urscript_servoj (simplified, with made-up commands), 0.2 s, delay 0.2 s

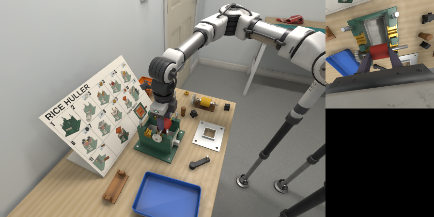R joints 52 95 -97 109 -87 81 -105, 716 14 133, 0 0 -100, -33 -94 0, 48. Torso joints 652. Base. Camera 669 437 614, 8 -71 -69, -100 -9 -2
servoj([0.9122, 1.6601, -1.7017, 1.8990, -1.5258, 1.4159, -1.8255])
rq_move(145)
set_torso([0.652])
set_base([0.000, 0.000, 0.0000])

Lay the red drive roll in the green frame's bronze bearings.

servoj([0.9104, 1.6529, -1.7113, 1.8970, -1.5355, 1.4086, -1.8251])
rq_move(168)
set_base([0.000, 0.000, -0.0001])
